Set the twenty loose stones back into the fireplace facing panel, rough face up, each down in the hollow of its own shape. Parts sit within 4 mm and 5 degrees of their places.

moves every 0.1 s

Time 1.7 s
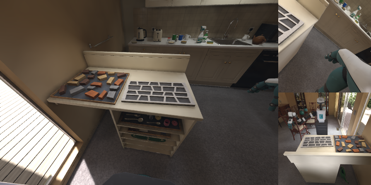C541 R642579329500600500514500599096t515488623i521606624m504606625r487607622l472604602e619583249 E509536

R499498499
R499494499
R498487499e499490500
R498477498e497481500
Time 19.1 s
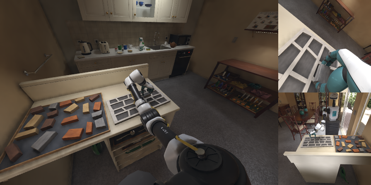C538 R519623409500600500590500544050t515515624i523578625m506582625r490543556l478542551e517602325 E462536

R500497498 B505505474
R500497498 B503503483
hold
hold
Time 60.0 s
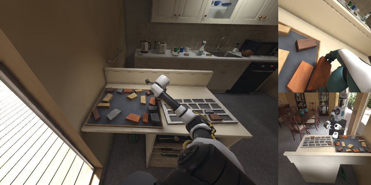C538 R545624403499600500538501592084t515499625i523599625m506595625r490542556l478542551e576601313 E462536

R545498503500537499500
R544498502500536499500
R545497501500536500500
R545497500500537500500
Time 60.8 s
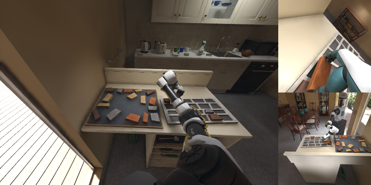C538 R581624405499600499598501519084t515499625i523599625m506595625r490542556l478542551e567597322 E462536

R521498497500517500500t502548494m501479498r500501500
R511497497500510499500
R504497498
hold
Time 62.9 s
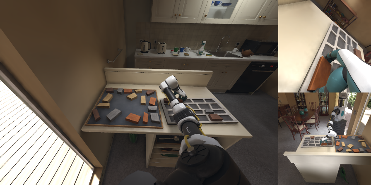C538 R589637405500600500600500500087t515496624i524600625m506595626r490543556l478542551e562598324 E462536

Rt500497500i500502500m500504500
hold
Ri500502500
hold
hold
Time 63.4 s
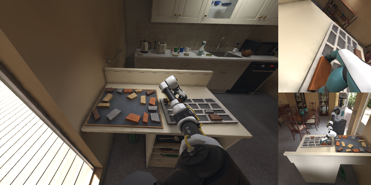C538 R589637405500600500600500500093t515494624i524603625m506599626r490543556l478542551e562598324 E462536

R499496498i500498500
R499493498
R500486498m500502500r500499501l500499501
R500479498
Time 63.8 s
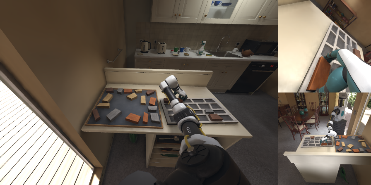C538 R589635405500600500600500500092t515494624i524601625m506599626r490543556l478542551e562598324 E462536

R498474499500498500500t500512500i500487500m500489500r500497510l501497509
R495475501500495500500m500489500
R489480504500488500500t500511500i500488500m500489500l501499507
R482485506500481500500t500510500i500495500m500490500
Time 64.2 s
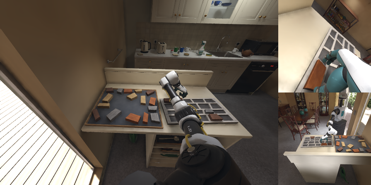C538 R587626406500600500600500507069t515505625i524589625m506590626r490540566l479539559e564596325 E462536

R476490509500474500500t500504500i500494500m500495500
R471494512500469500500t500504500i500495500m500495500
R468497514500465500500t500502500i500495500m500497500
R466498514500464500500t500507499m500495499r500500499l500500499
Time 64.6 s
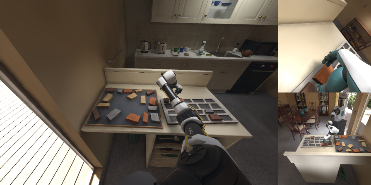C538 R576624411500600499589500546057t515511625i524583625m506583626r490540566l479539560e566598322 E462536

R466498514501464501500t500502500m500499500r499500500l500500499
R467498514501464501500t500507499i500495500m500496499r500500499
R467498515501464501500t500498500i500501500m500501500r500500501l500500501
R467498515500465500500i500501500
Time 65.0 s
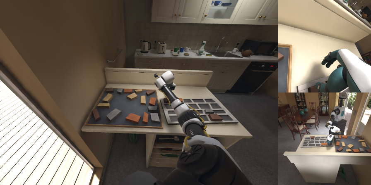C538 R563624417500600500556500583048t515516624i524579625m506579625r490540566l479539559e567599321 E462536

R467498514500465501500
R467498514501465501500
R467498514501464501500
R467498514501464500500
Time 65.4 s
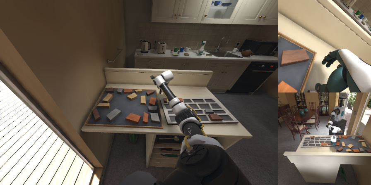C538 R550624423500600499511501599053t515513624i524581625m506581625r490540567l479539560e563599323 E462536

R467497514500464500500
R467498514500465500500
R469498514501467500500
R472498512501470500500
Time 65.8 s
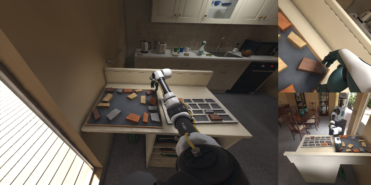C538 R537624430500600499464501593054t515513624i524581625m506581625r490540567l479539560e552594330 E462536

R478497509501475500500
R485497505501483500500
R492498501501490500500
R496498498500496500500
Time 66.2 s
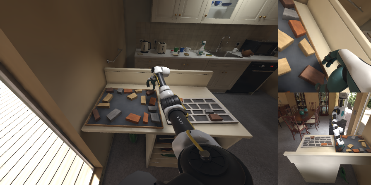C538 R530624433500600500441500581054t515513624i524581625m506581625r490540567l479539560e543585335 E462536

hold
hold
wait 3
R501497497
hold
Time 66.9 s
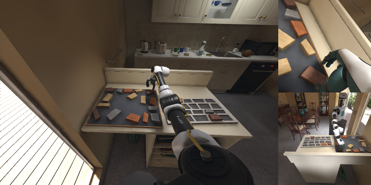C538 R530624433500600499440500580054t515513624i524581625m506581625r490540567l479539560e542584335 E462536

hold
R499498497
hold
hold
R500503497
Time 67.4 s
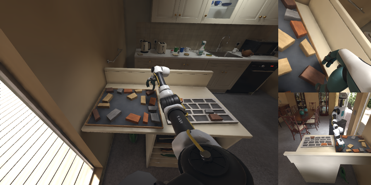C538 R530624433500600499440500580054t515513624i524581625m506581625r490540567l479539560e543585335 E462536

R501509496501501500500
R501515496
R500516497
R499517498
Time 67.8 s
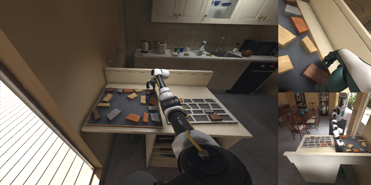C538 R530630432500600500441500581054t515513624i524581625m506581625r490540567l479539560e543587334 E462536

R499516498
R500513498
R500510497
R500505497
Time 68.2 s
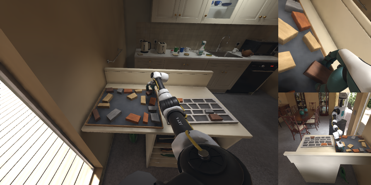C538 R530636433500600500441500581054t515513624i524581625m506581625r490540567l479539560e542588334 E462536

hold
hold
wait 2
Rt500506500i500494500m500494500
Rt500512500i500488500m500488500
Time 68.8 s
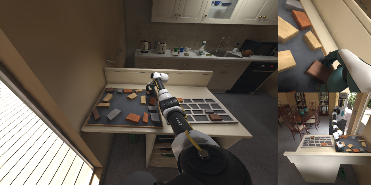C538 R530637433500600500441500581052t515513624i524580625m506580625r490540567l479539560e542588334 E462536

Rt500512500i500488500m500488500
Rt500499500i500499500m500499500r500500499
Rt501511498i499497499m500498498r500500498l500500498
Rt503528492i498489497m500490496r500500497l501500497
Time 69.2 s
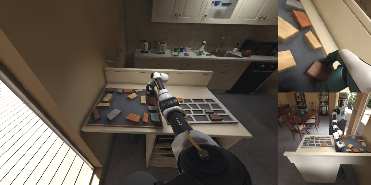C538 R530637432500600500441500581039t515520624i524574625m506574625r490540565l478539559e542588334 E462536

Rt505543483i498480494m499481492r500500497
Rt504540484r500500497l501501497
Rt504542483i498476493m499477492r500500497
R499492497r500500497l501500498
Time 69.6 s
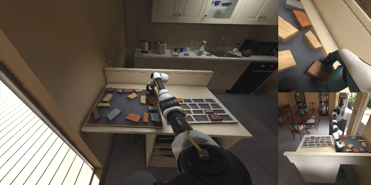C538 R530637432500600500441500581036t515522624i524573625m505573625r490540562l479540556e542588334 E462536

R500487497r500500497l500500498
R500477498m500479492l500500498
R501471497500501500500t504540484i498479494m500480493r500501497l500500498
R501470495500502500500t503538485i498480494m500481493l500501498
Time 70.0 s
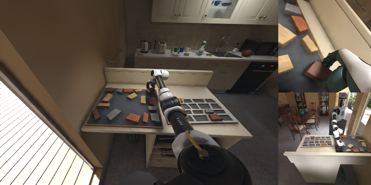C538 R530629432500600500442500581036t515521624i524573625m506573625r490540559l479540553e543588334 E462536

R503477493500504500500t503537487i498481495m499482494r500501498l500501498
R503484493500505500500t503535487
R503488494500505500500m499483494r500501499l500501499
R502492495t503534488i498482495
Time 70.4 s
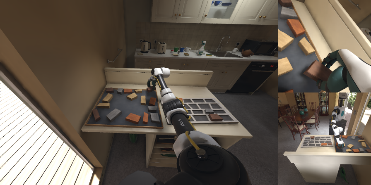C538 R531624431500600500447500585036t515521624i524573625m506573625r490541557l478541552e547590333 E462536

Rr499501499l500501499
Rr499501499
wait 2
B500498497
B500493487
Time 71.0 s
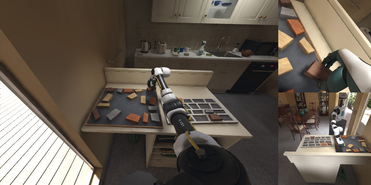C538 R531624431500600500447500585036t515521624i524573625m506573625r490542556l478542551e548590332 E462536

R501497498 B501485472
B501476456
B501469443
B501464434
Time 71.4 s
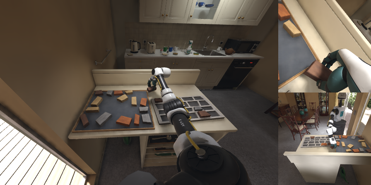C538 R533624431500600500447500585036t515521624i524573625m506573625r490542556l478542551e549590333 E462536

B501461427
B501459423
B501460423
B501462427
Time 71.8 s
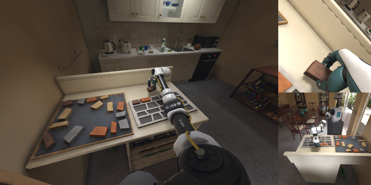C538 R532624430500600500447500585036t515521624i523573625m506573625r490542556l478542551e548590332 E462536

B501465434
B501469443
B501476455
B500484470
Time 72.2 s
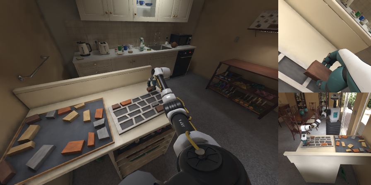C538 R531624430500600500447500585036t515521624i523573625m506573625r490542556l478542551e547590331 E462536

B500492485
hold
hold
hold
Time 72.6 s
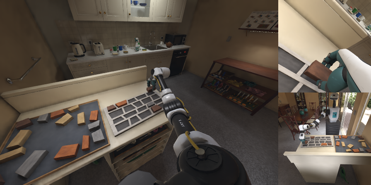C538 R531624430500600500447500585036t515521624i523573625m506573625r490542556l478542551e547591332 E462536

hold
hold
hold
hold
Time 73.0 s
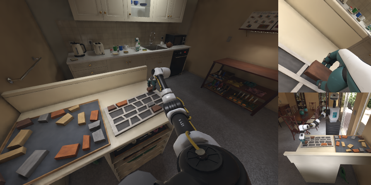C538 R532624431500600500447500585036t515521624i523573625m506573625r490542556l478542551e547590332 E462536

hold
Rt502534488r500501500
hold
R500499498
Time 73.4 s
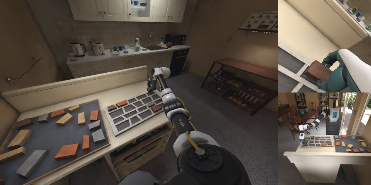C538 R532624431500600500447500585036t515521624i523573625m506573625r490543556l478542551e548590332 E462536

R501504500500499500500
R501509501500498500500
R501513501
R500514499
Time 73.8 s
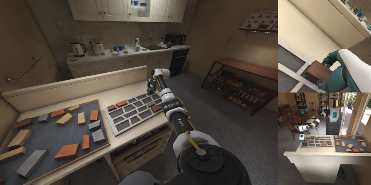C538 R532628432500600500445500584036t515521624i523573625m506573625r490543556l478542551e546589333 E462536

R500513498
R500511497
R500508498
R499507497
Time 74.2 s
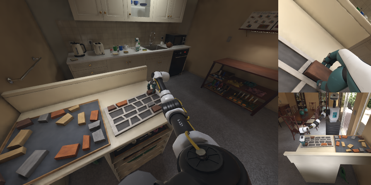C538 R532634432500600500445500584036t515521624i523573625m506573625r490543556l478542551e545590333 E462536

R499505498
R500504497
hold
hold
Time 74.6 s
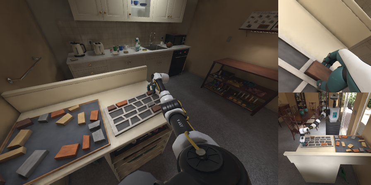C538 R532637432500600500445500584036t515521624i523573625m506573625r490543556l478542551e545591332 E462536

hold
R500498498t502529491i499485497m500485495
Rt501513497i500494499m500494498
Rt500499500i500501500m500501500
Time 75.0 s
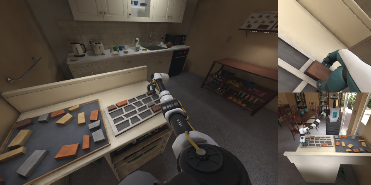C538 R532637432500600500445500584038t515521624i524573625m506573625r490543556l478542551e544591333 E462536

Rt500497500i500503500m500503500
Rt500496500i500505500m500504500
Rt500494500i500506500m500506500r500498503l500499503
Rt500496500i500503500m500503500r500497504
